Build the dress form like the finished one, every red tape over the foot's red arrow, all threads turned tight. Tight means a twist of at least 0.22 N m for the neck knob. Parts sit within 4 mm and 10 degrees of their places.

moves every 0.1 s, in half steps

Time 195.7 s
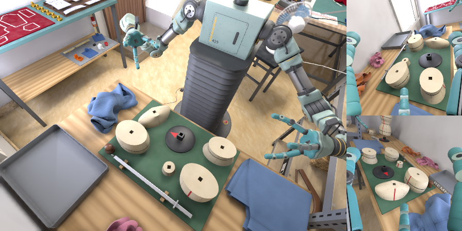C554 R470625426533507406409528470142t500418647i571541647m429541647e482676511 L592621316402507517516481597142t500582647i571459647m429459647e670646367

R500498502 L500496502
B504500500
B513499498
B526499497
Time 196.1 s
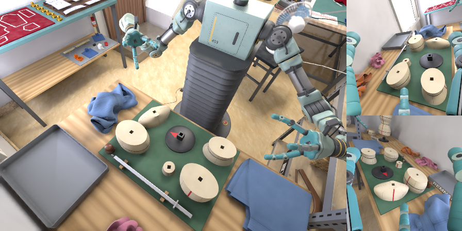C554 R469624425533507406409527470142t500418647i571541647m429541647e480676510 L590621314402507517516481597142t500582647i571459647m429459647e668645365

L495502497 B537499495
B546498494
B551497493
B552498494
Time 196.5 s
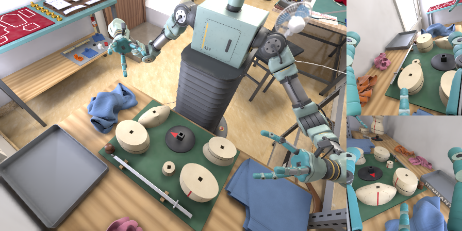C554 R455625409531507405408528472142t500418647i571541647m429541647e470676497 L574622297402507519517480596142t500582647i571459647m429459647e655646349

B549498494
B542498494
B532498496
B520499498
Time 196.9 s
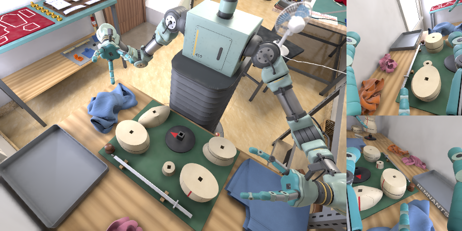C554 R444625398530507405408528473142t500418647i571541647m429541647e460676484 L562622284402507521519481596142t500582647i571459647m429459647e643646334

B508500499
hold
R505496505
hold
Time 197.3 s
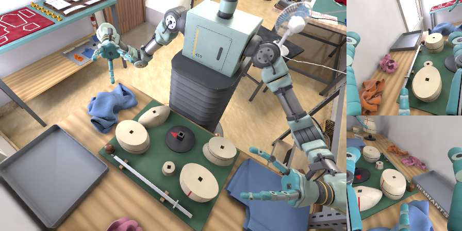C554 R445625399530507405408527473142t500418647i571541647m429541647e459676483 L563621284402507521519481596142t500582647i571459647m429459647e642646332

hold
hold
hold
hold
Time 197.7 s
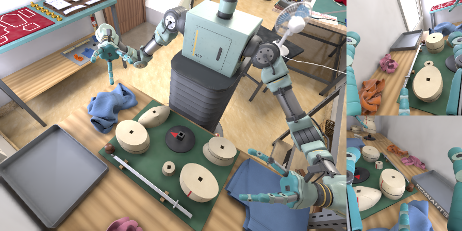C554 R444625398530507405408528473142t500418647i571541647m429541647e459676482 L561622283402507521519481596142t500582647i571459647m429459647e641646332

hold
hold
hold
hold
R500492502 L500492502
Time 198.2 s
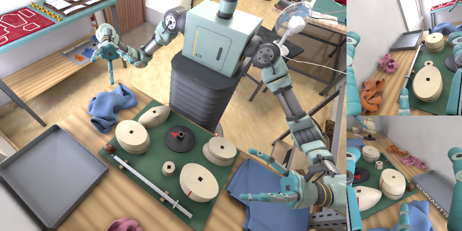C554 R444625398530507405408528473142t500418647i571541647m429541647e459676482 L562621283402507521519481596142t500582647i571459647m429459647e642646332

R501480502e499482498 L501478504e499482498
R501460502e497464497 L501460504e499464498
R501442502e495446497 L501440502e499446498
R501432504e492438498 L501432502e497440495
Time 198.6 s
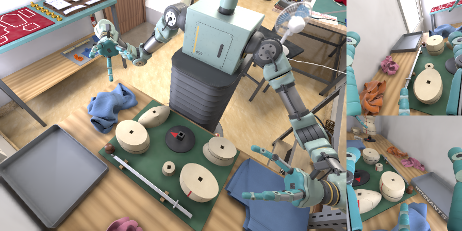C554 R444619398530507405408528473142t500418647i571541647m429541647e458672482 L562615283402507521519481596142t500582647i571459647m429459647e642641332

R501434504e494440499 L500434502e497440495
R500440502e498444500 L500440502e497444497
R500444502e500444498 L500444502e496444499
R500452502e506448500 L501450502e498448501
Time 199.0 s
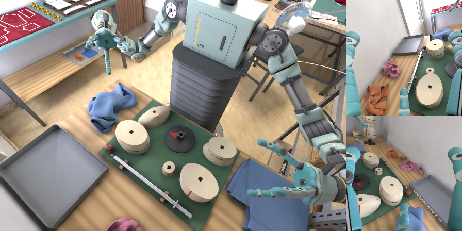C554 R444609398530507405408528473142t500418647i571541647m429541647e458662482 L562606283402507521519481596142t500582647i571459647m429459647e642632331

R501466502e510460500 L501464504e497460503
hold
hold
hold
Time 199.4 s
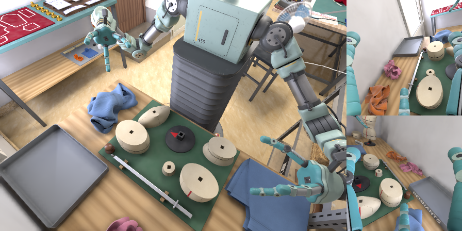C554 R444606398530507405408528473142t500418647i571541647m429541647e459657482 L562603284402507521519481596142t500582647i571459647m429459647e642627332

hold
R501504496 L491506504500500498500t500494500i495503500m505503500
R500510490502500499500 L480516507503500497500t500488500i489506500m511506500
R501518486506500493500 L467528510510498492500t500489500i490506500m510506500
R500520482509502490500 L460536513516494485500t500491500i491505500m509505500
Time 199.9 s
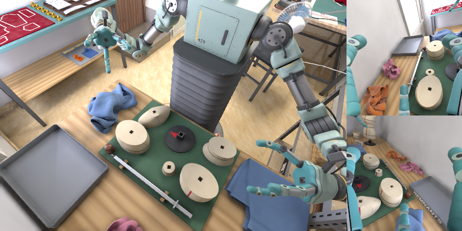C554 R444608396530508405408529473142t500418647i571541647m429541647e459658482 L559605284402508521518479596126t500571647i561465647m439465647e641628332

R500520482512502486500 L455538514524492479500t500494500i490506500m510506500
R500520482512504484500 L455540514530490472500t500495500i490506500m510506500
R502520482515504481500 L457536514534488471500t500495500i491505500m509505500
R502520482517506480500 L458536512535484467500t500493500i490506500m510506500
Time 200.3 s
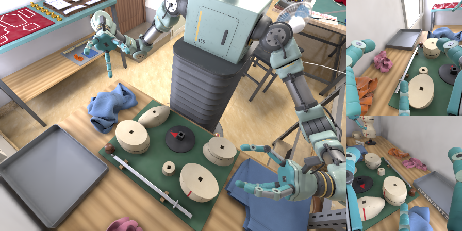C554 R444612393529512405410538477142t500418647i571541647m429541647e460658481 L552612286403518518510463592103t500564647i550471647m450471647e640629332

R503520480520506476500 L458536512535482467500t500492500i490506500m510506500
R503522480520506476500 L458536512535480467500t500492500i490506500m510506500
R503522480520506476500 L457536514537480468500t500491500i490506500m510506500
R501522480520506476500e492498482 L460534513536478470500t500491500i491505500m509505500
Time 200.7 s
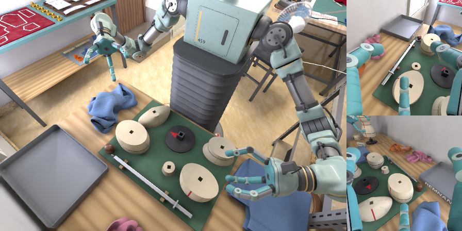C554 R445616390529518406416552485142t500418647i571541647m429541647e458657480 L545619287406532513493445583078t500553647i538478647m462478647e639628331

R501522480520508476500 L460536513534476469500t500492500i495503500m505503500
R501522480520508476500 L460536513534476469500t500489500i497502500m503502500e474500487
R503524478520508476500 L458536512534474471500t500497500i495503499m505503499
R503522480520510476500 L457536514534472471500t500486497i481511494m519511494
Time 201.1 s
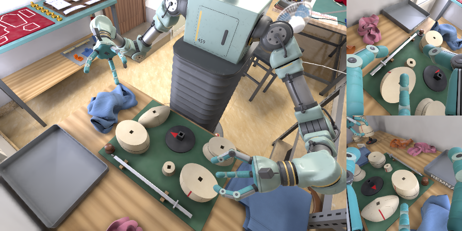C554 R445620386528525407423563494142t500418647i571541647m429541647e458657478 L539626289411545509473433569061t500542647i532482647m468482647e636628329

R503524480520510476500 L455536514532470471500t500497499i498501499m502501499
R503522480520510476500 L457536514532470471500t500485497i489506496m511506496
R503522478520510476500 L458534512531468473500t500501501i510494502m490494502
R501522478518512476500 L458536512529466474500
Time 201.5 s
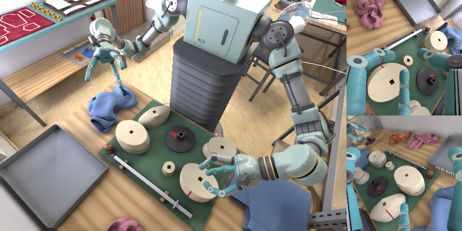C554 R445624382527532409432573506142t500418647i571541647m429541647e456657476 L532632290418558504452428550039t500531645i523487644m477487644e631628327

R501522478518512476500 L458536512529466474500
R503524480520512476500 L458536512527464474500i504498501m496498501
R503522480520512478500 L457536514527464474500
R503524478520514478500e497500472 L458536512525462475500
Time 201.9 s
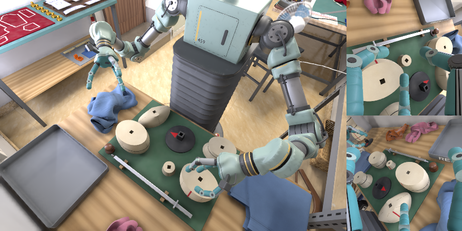C554 R445629379525538411443580519142t500418647i571541647m429541647e455656473 L525639292427568499434430528058t500537646i532482646m468482646e624628324

R503522478520514478500e499502471 L457536514524460477500
R503524478518514478500e499502471 L458536512524460477500
R503522478518514478500e497500472 L458536512522458477500
R503522478518516478500e496500474 L456536512522458477500
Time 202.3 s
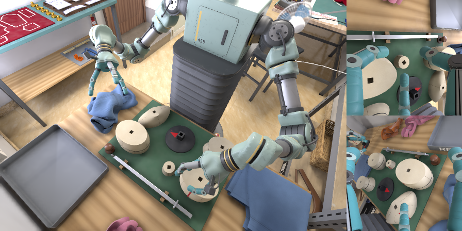C554 R445633375524545414455584531142t500418647i571541647m429541647e455657469 L519645293437578495422437503058t500537646i532482646m468482646e615628322

R503522478520516478500e497498472 L456536512520456478500
R503522478519516480500 L456536512518456478500e433488488
R501522478519516480500 L457538514515456479500e438478485
R503524478517516480500 L458536512515456479500e441466481
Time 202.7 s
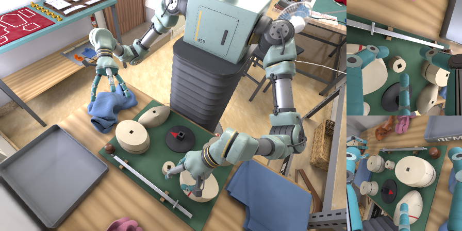C554 R446637371522551417468584543142t500418647i571541647m429541647e455656465 L512652295449586490417448478058t500537646i532482646m468482646e604627320

R503522478517518480500 L458538512515454481500e439462481
R503522478517518480500 L458536512513454481500e434460484
R503522480517518482500e493494480 L458538512511452482500e429462487
R503520480517516482500e484488488 L458536512509452482500e424462489
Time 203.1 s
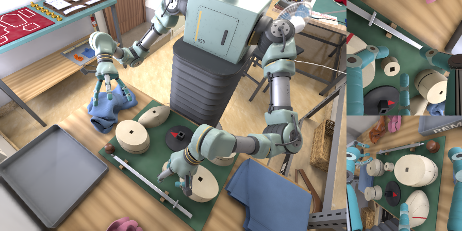C554 R446641367520557420483582554142t500418647i571541647m429541647e455656461 L505659296462591486421460454058t500537646i532482646m468482646e595621318

R502518482515516483500e481486493 L458536512509452482500e421466495
R502516484514514485500e483486492 L458536512506454483500e418470500
R501516486511514488500e488490491 L460534511506456485500e420474505
R504516484511512488500e490490489 L463534509503460486500e423478510
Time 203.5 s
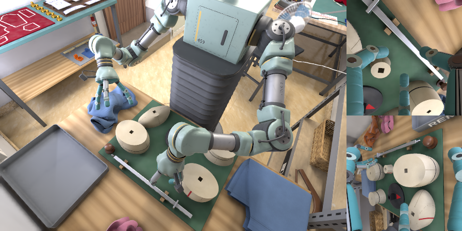C554 R446645365519561423495579561142t500418647i571541647m429541647e452654460 L498665298475595482432470433058t500537646i532482646m468482646e583616317

R504518483509510490500e492492490 L463534509502466490500e427482513
R504518483508508492500e494492490 L462536511500474492500e430486516
R504518484505506495500e496494493 L465532510500482494500e438490516
R504516484503504497500e496496493 L471528509499488496500e451496517
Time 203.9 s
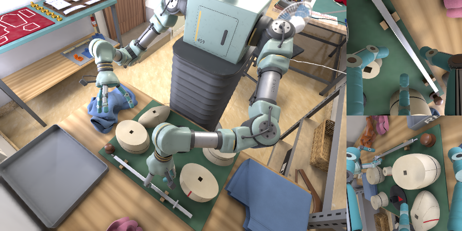C554 R446648362518564425502576565142t500418647i571541647m429541647e451653459 L492671299484596479442474423058t500537646i532482646m468482646e572613319

L482516506e467498510
R503504495 L491508504
hold
hold
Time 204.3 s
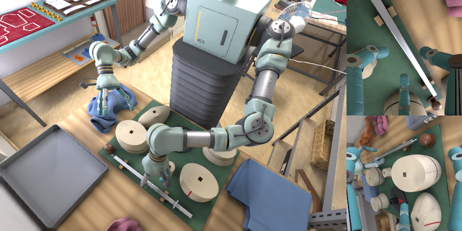C554 R446650360518564425503576565142t500418647i571541647m429541647e451653459 L490674300485597478444474421058t500537646i532482646m468482646e569613320

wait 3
R504496501 L503496503
R504494501
hold
L504496501
hold
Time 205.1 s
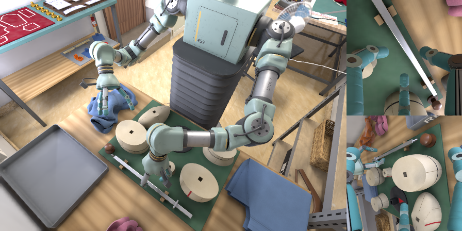C554 R446649360518564425503576565142t500418647i571541647m429541647e451653459 L490674300485597479444474421058t500537646i532482646m468482646e569613320

hold
L501516496t500495500i496502500m504502500e493502504
L500536492e488506507
L497554489t500495500i496502500m504502500e481510512
L495558488t500495500i496502500m504502500e480512514
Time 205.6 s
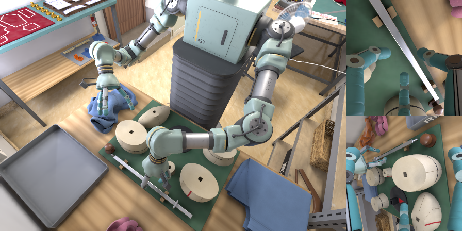C554 R446649360518564425503576565142t500418647i571541647m429541647e451653459 L490678299485597479444474421049t500532646i529484646m471483646e568613321

L494550490t500496500i496502500m504502500
L498538491t500496500i496502500m504502500
L499522496t500496500i496502500m504502500
Lt500496500i496502500m504502500
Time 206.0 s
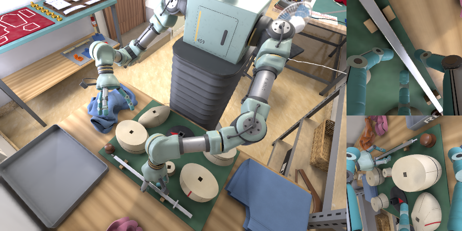C554 R446649360518564425503576565142t500418647i571541647m429541647e451653459 L488685297485597479444474421039t500526646i524486646m476486646e566615322

Lt500496500i496502500m504502500
Lt500496500i496502500m504502500
Lt500496500i496502500m504502500
Lt500496500i496502500m504502500
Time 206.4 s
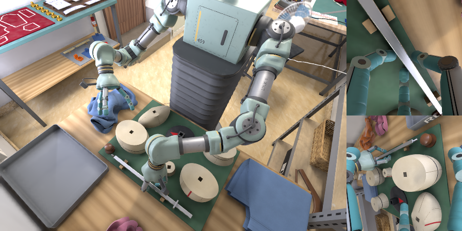C554 R446649360518564425503576565142t500418647i571541647m429541647e451653459 L488686297485597479444474421028t500521646i520488646m480488646e566616323

Lt500496500i496503500m504503500
Lt500496500i496503500m504503500
Lt500501500i496503500m504503500
Lt500501500i496503500m504503500
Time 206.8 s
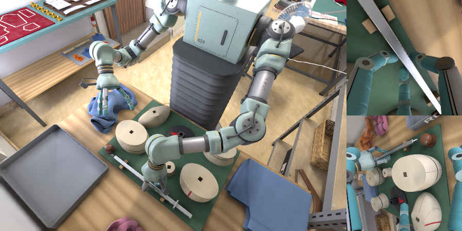C554 R446649360518564425503576565142t500418647i571541647m429541647e451653459 L488686297485597479444474421021t500519647i516490647m484490647e566616323

Li495503500m505503500
Li495503500m505503500
Li495503499m505504499
Li494504499m505504499
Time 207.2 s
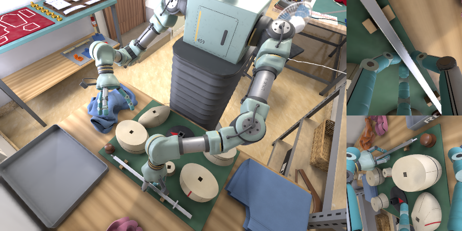C554 R446649360518564425503576565142t500418647i571541647m429541647e451653459 L488686297485597479444474421016t500521647i511493647m489493647e566616323

Lm506504499
Li495504499
Li495505499m506505499
Lt500491496i491507494m509507494
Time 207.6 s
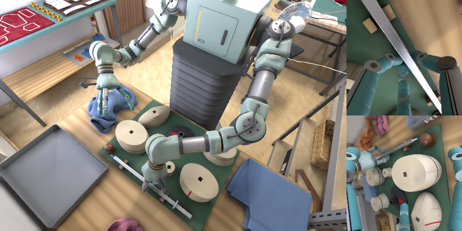C554 R446649360518564425503576565142t500418647i571541647m429541647e451653459 L489686297485597479444474421011t500522648i508494648m492494648e566616323

Lt500478489i477515481m523515481
Lt500468480i466521465m534521465
Lt500466478i465522462m535522462
Li466522463m534522463
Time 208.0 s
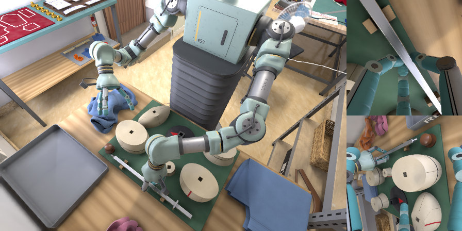C554 R446649360518564425503576565142t500418647i571541647m429541647e451653459 L488686297485597479444474421006t500519646i505495646m495495646e566616323

Li466522464
Lt500468480
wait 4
L502494500
hold
hold
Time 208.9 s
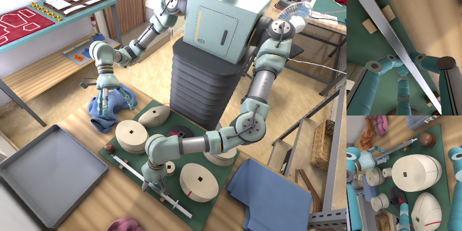C554 R446649360518564425503576565142t500418647i571541647m429541647e451653459 L488686297485597479444474421006t500518646i505495646m495495646e566616323

L502482500
L502466500
L504442501501500502500
L505422503
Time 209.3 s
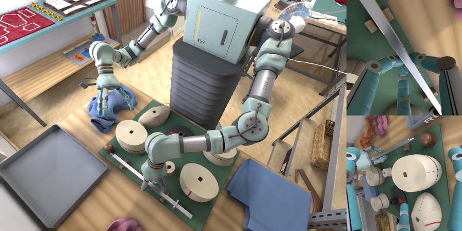C554 R446649360518564425503576565142t500418647i571541647m429541647e451653459 L488681297485597479444474421006t500518646i505495646m495495646e566614321

L508402510506502510500
L513388514512502519500
L518384519518502529500
L524384520522500536500
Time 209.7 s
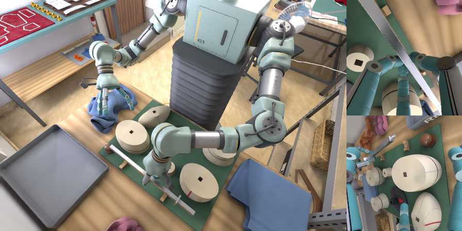C554 R446649360518564425503576565142t500418647i571541647m429541647e451653459 L490665299475596485447473420006t500518646i505495646m495495646e573607317

L525388523525502539500
L527392523527502542500
L530396528527502542500
L532398530527502542500
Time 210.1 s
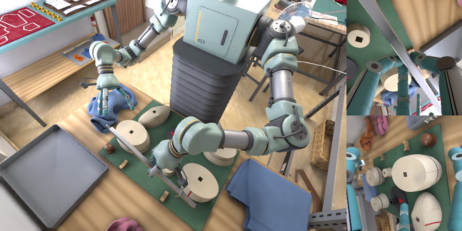C554 R446649360518564425503576565142t500418647i571541647m429541647e451653459 L493648303454589499452474416006t500518646i505495646m495495646e588606313

L535402535529502540500
L535406540529504540500
L538412545529504540500
L541418549530504538500
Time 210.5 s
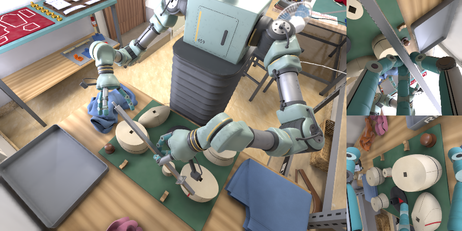C554 R446649360518564425503576565142t500418647i571541647m429541647e451653459 L498633310436576512456477413006t500518646i505495646m495495646e601609313

L542426556532504539500
L545432561532504539500
L545442567532506539500
L548450572532506539500
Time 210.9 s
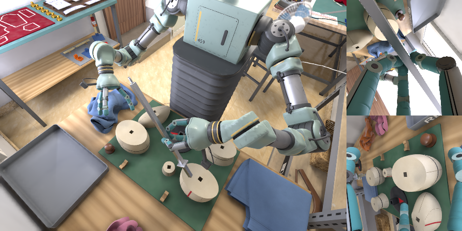C554 R447649360518564425503576565142t500418647i571541647m429541647e451653459 L504623320422557526458483411006t500518646i505495646m495495646e612615316

L549462576532508539500
L549472578532508537500e560574548
L549482578532508537500
L548490580532508537500
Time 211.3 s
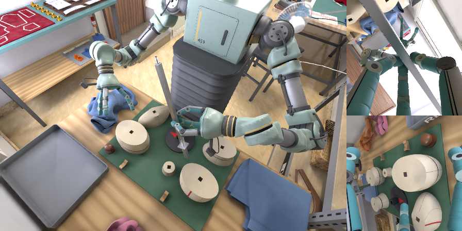C554 R447649360518564425503576565142t500418647i571541647m429541647e451653459 L510618330415538536457489410006t500518646i505495646m495495646e623626323

L544502579533508535500
L543510577531510534500
L539520574529510532500
L537526569526510527500
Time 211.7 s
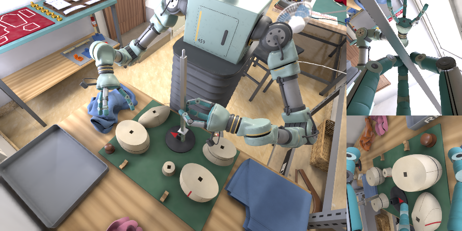C554 R447649360518564425503576565142t500418647i571541647m429541647e451653459 L518620344412512545454497411006t500518646i505495646m495495646e631639334

L531534559519506521500
L525536549513504515500
L518538535
L511532521505502505500
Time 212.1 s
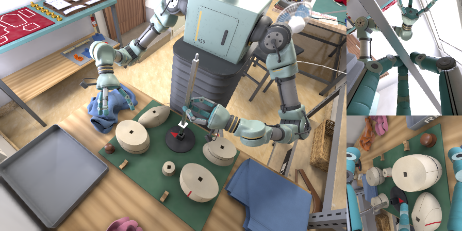C554 R447649360518564425503576565142t500418647i571541647m429541647e451653459 L522625351412501548452500412006t500518646i505495646m495495646e636647345

L505522512
R501498502
hold
hold
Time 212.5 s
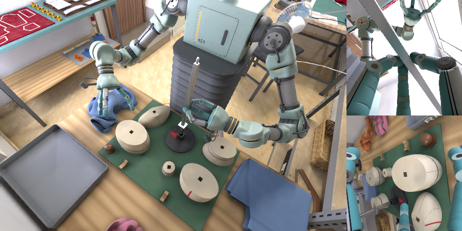C554 R447649360518564425503576565142t500418647i571541647m429541647e451653459 L522628352412500548452500412006t500518646i505495646m495495646e636649348

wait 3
L501498502
hold
hold
L500498502
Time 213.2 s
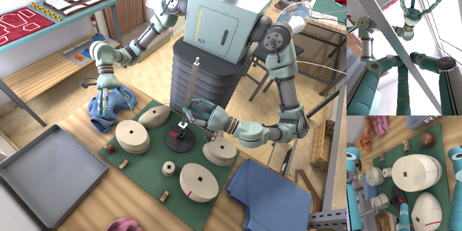C554 R447649360518564425503576565142t500418647i571541647m429541647e451653459 L522628352412500548452500412006t500518646i505495646m495495646e636649348

hold
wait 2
L501498504498496500500
L503498505498494500500
L503498505498490500500
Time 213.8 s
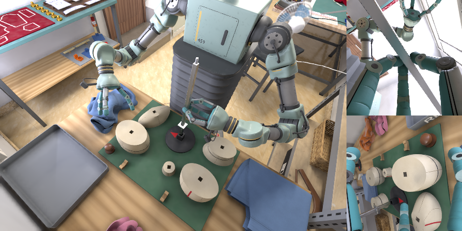C554 R447649360518564425503576565142t500418647i571541647m429541647e451653459 L522628352412500547453500412006t500518646i505495646m495495646e637649348

L503498505500490498500
L501500504500488500500
L501500504500490500500
L501506504500492500500
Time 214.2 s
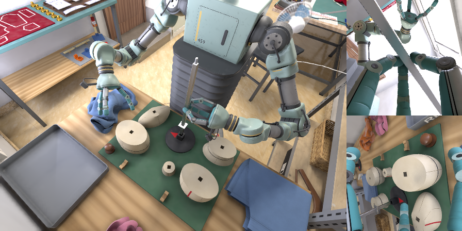C554 R447649360518564425503576565142t500418647i571541647m429541647e451653459 L522628352409501542458500409006t500518646i505495646m495495646e639649350

L501512504
L501520504
L501522502
L501526502
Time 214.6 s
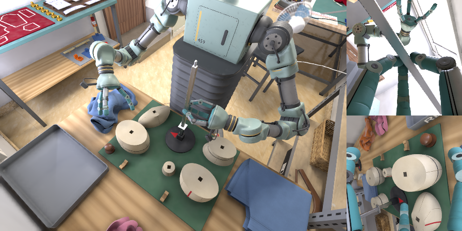C554 R447649360518564425503576565142t500418647i571541647m429541647e451653459 L522631353408501540460500408006t500518646i505495646m495495646e640650352

L501526502
L500530502
L500532502
L501532502
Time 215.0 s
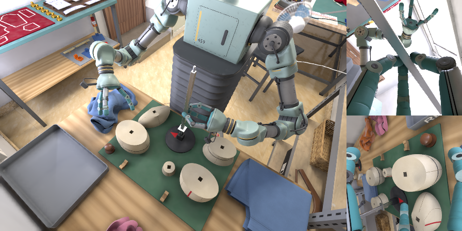C554 R447649360518564425503576565142t500418647i571541647m429541647e451653459 L522636353408501540460500408006t500518646i505495646m495495646e640652354

L501526502
L501516502498498500500
hold
hold
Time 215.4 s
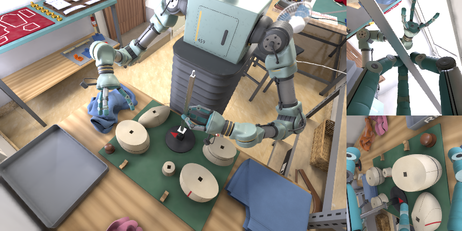C554 R447649360518564425503576565142t500418647i571541647m429541647e451653459 L522640353408501539461500408006t500518646i505495646m495495646e640653356

hold
L502500500t500469480m533522464
Lt500480488i479515479m521515479
L504500499t500504498i507498497m493498497
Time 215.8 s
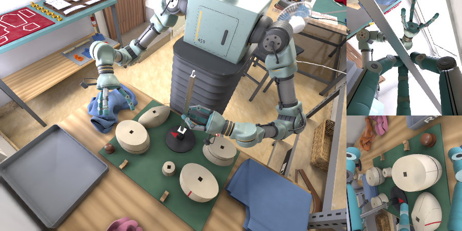C554 R447649360518564425503576565142t500418647i571541647m429541647e451653459 L522640353408501539461500408007t500519645i505495645m495494645e640653356

Lt500522501i529486501m471486501
Lt500525501i531485502m469485502
L506498500i525487502m475487502
L517498496t500507500i512494500m489494500
